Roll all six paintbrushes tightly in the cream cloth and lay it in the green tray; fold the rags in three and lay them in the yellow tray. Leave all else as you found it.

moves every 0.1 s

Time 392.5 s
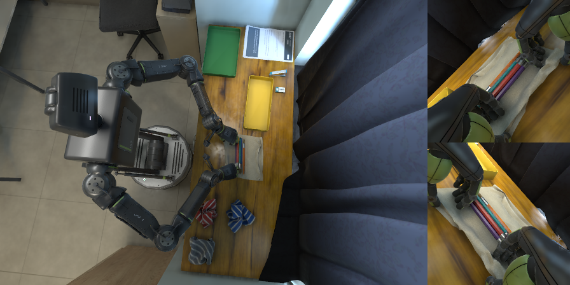C579 R519788271499600503594499534030t515524624i521570625m504570625r487568621l472570609e454718202 L518790309499600497407500536025t515473624i521433625m504432625r487435622l472433609e467736391

R501503500t501510498r500497500 Lm500503499
R500502500i500497500 L500501501
R499502500t500505499i500497500m500498500r500498500l501498500 L499501501m500501501r500501500l500501500
R500502500i500497499r500498500l501497500 L500502501t500499500i500502501
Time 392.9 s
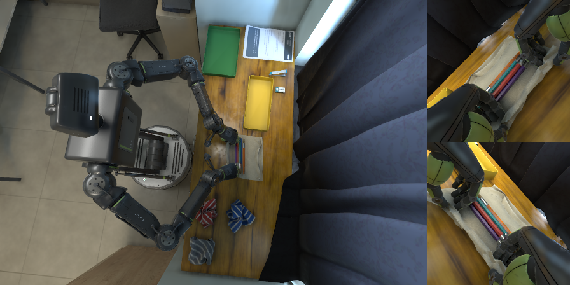C579 R520789272499600504594499534017t516534622i521566624m504567624r487565621l472568609e454718202 L519790309498600497407499536011t516463622i521438623m504435624r487438622l472436609e467736391

Rt500503499i500496499m500498500r500497500 Lt500499500m500501501r500501500l500501500
R500503500t500502500l500498500 L500503500t500498500i500502500m500501501r500502500l500502500
Rt500502500m500499501 L500503500t500497500i500502500m500501501r500503500l500503500
R500503500r500499500l500499500 L500503501i500502500m500501501
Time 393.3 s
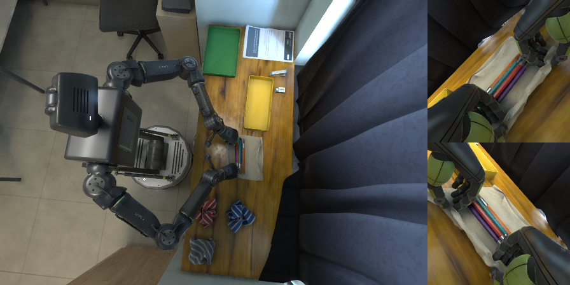C579 R521789272500600504594499534010t516537622i521562623m504564623r487562621l473564609e455718203 L520790309498600497407500536006t516461622i521441624m504439624r487440622l472438609e467736390

R500503500t500502500i500498501m500499501r500498500l500498500 L500503501t500498500r500502500l500502500
R500503500 Lt500498500i500502500m500501501r500502500l500502500
R500503500t500502499i500499500m500500501r500498500l500498500 L500503501t500498500r500502500
R501503500t500503500i500498500m500499501r500498500l500497500 Lt500498500i500502500m500501501r500502500l500502500
